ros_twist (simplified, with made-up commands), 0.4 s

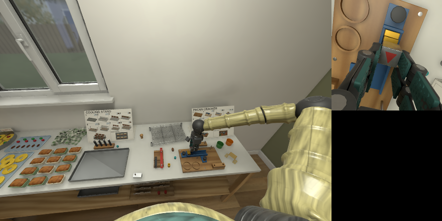R 563 -388 121, -1 1 -100, 98 -22 -1, 28. Base. Camera 133 -28 864, 77 -24 -60, -30 -95 0

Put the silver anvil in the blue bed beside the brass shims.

twist: {linear: {x: -0.004, y: -0.025, z: -0.025}, angular: {x: 0.00, y: 0.00, z: 0.00}}
gripper: {position: 0.020}
cmd_vel: {linear: {x: 0.000, y: 0.000}, angular: {z: 0.000}}
